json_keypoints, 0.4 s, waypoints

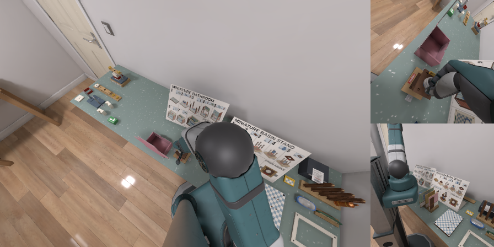R 59 415 117, 22 -31 -93, -29 89 -36, 0, tips 15 40 124, 16 55 125, 7 44 66. Base. Head 61 62. Camera -29 229 900, 22 40 -89, 87 -49 0
{"arm": {"points": [32.3, 452.0, 228.3, 61.5, 406.5, 120.7, 55.7, 424.3, 113.5], "thumb": [15.4, 39.7, 124.3], "index": [16.1, 55.5, 125.3], "middle": [6.6, 43.9, 66.3]}, "base": [0.0, 0.0, 0.000], "head": [1.064, 1.090]}

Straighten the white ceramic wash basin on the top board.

{"arm": {"points": [39.0, 437.5, 233.5, 59.9, 403.0, 120.1, 55.9, 422.0, 115.3], "thumb": [16.0, 46.1, 122.3], "index": [17.3, 50.3, 123.5], "middle": [6.5, 43.8, 66.1]}}
